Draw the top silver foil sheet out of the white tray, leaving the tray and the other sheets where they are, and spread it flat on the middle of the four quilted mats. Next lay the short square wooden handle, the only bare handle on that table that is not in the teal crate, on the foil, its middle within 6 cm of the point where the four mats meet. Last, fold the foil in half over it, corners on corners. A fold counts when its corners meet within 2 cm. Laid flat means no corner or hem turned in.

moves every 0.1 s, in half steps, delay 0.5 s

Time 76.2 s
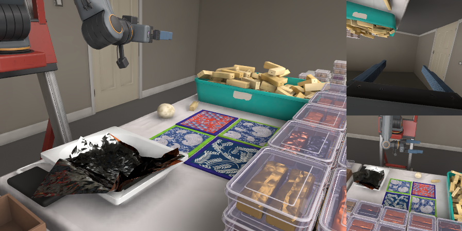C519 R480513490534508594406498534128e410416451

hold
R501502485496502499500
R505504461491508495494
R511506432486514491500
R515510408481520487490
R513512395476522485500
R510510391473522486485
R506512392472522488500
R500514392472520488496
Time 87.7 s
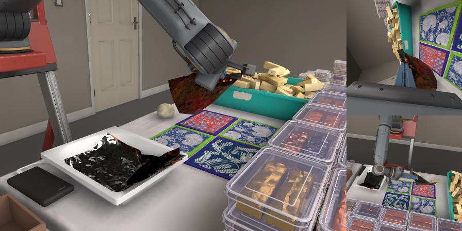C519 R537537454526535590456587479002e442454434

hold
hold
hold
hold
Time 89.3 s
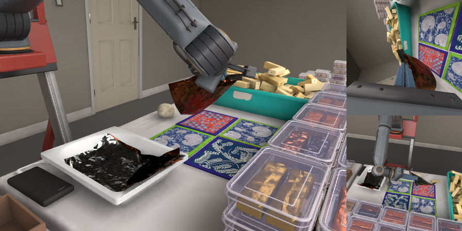C519 R538540452526535590456587478002e442455434

R513554458486500485500
R511554462484500484500
R509552463484500484500
R509550467483500483500
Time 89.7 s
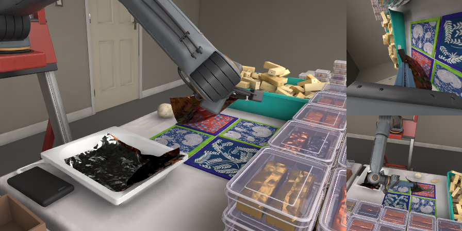C519 R540552444527536589459588477002e445468428

R507550473480500485500
R506546477478498490500
R507544481478500497500
R505540487475500504500
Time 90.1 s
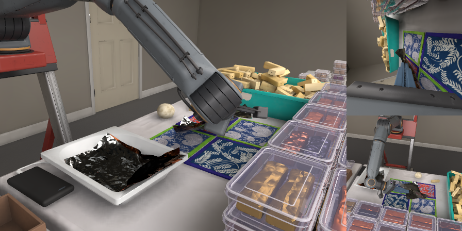C519 R543564434530542586469589467002e447478424

R503534492473500510500
R501524496472500514500
R501514498470500513500
R500506500475500510500
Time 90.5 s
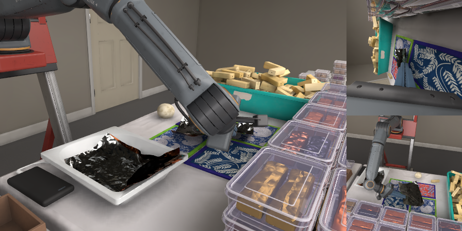C519 R545575428534551579478586454002e447481422

R498504499482500509512
R498504499490500505500
hold
hold
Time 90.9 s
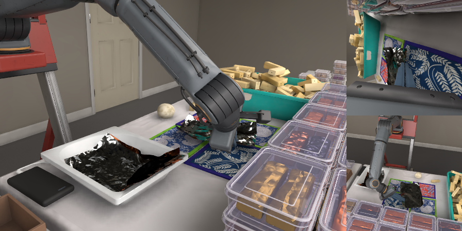C519 R545581427530568567472573438002e448478426

hold
hold
hold
hold
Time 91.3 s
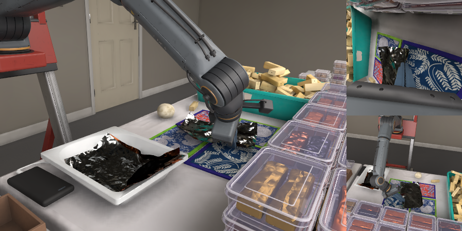C519 R545582427526577559469564430002e448472430

R496496492
R491492482
R486486472
R484482467497500501500
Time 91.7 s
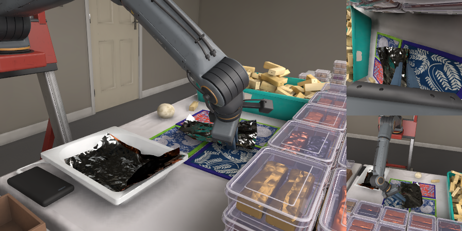C519 R545582427526577559469564430014e448472430

R487474470490502503500
R490468480482506502500
R494464494473508503500
R496460501469506504497
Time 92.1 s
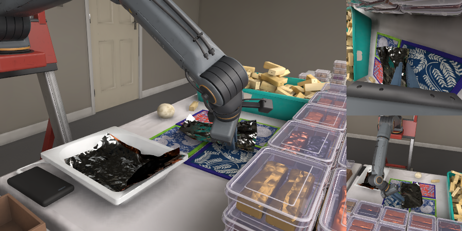C519 R544581424526577559469564430014e448472429

R495460509465502505500
R492462516465500503500
R493464527464496500500
R490468535464494500497
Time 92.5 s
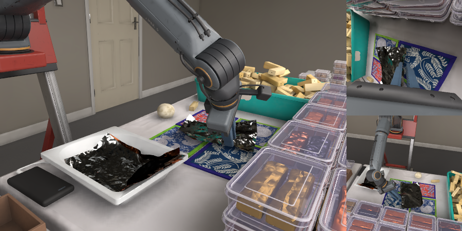C519 R541575418527582550466557425014e445465429

R490474547467492497500
R488480557468490495500
R486486569468486493500
R486492578473482493500
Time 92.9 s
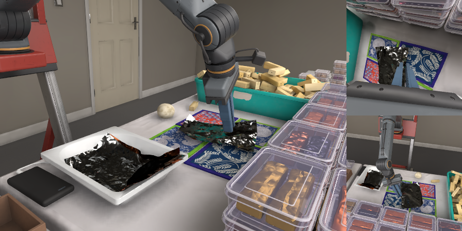C519 R540566421526593527464535414011e440448440

R487496568479484493500
R492500552485488495500
R496500528
hold
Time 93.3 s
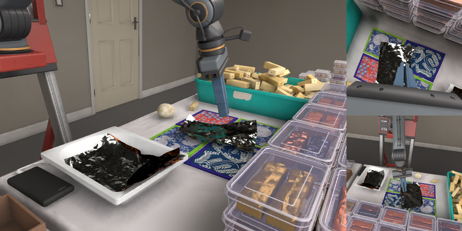C519 R538560432529596504471513405005e435434455

R499500497500498500500
hold
R500500500
R504500501
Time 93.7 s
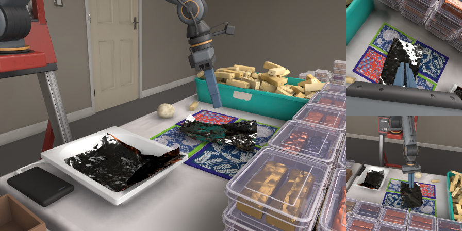C519 R536560446534594494482500402005e431427466

R520506505
R540514507500498500500
R563524513500496500500
R581530518500494500500
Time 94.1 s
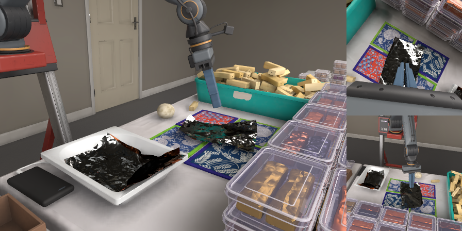C519 R536560446534594494483500401005e431427467

R587534518500494500500
R581534518501494498500
R564540518
R543546515501498498500
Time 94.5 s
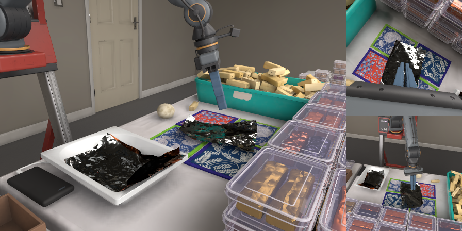C519 R542562448533594494484500401005e434430467

R526542511
R516534508
R513532506
R511532506
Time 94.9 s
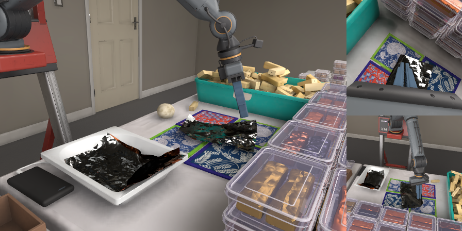C519 R560570452533594496488500401005e447444468

R509524505
R505514504
R502488501
R500464500
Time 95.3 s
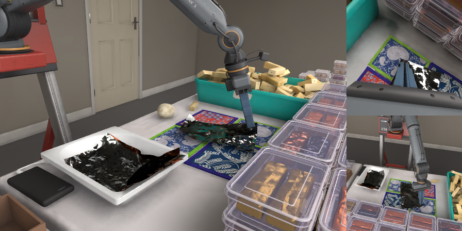C519 R565579454534594496489500401005e453453468

R500456500
R500464500
R500478500
hold
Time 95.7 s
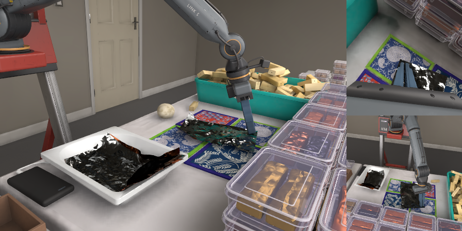C519 R567583455534594496489500401005e455458469

R500502500
hold
R497500501500498500504
R490494509500492500500
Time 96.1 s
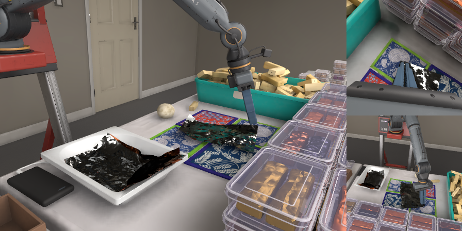C519 R567574455534594496489500401005e453454469

R482488521500484500508
R470482536500474500500
R463478546500468500505
R458476549502464501500
R457476551502464501505
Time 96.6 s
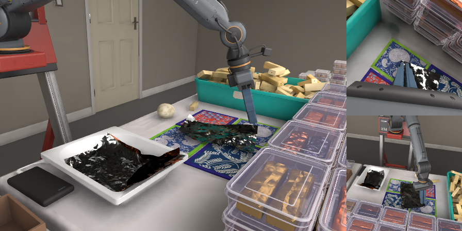C519 R567574455534594497490500400005e453453469

R457476551500464500500
R457476551500464500504
R457478551502464501500
R457482551502464501505
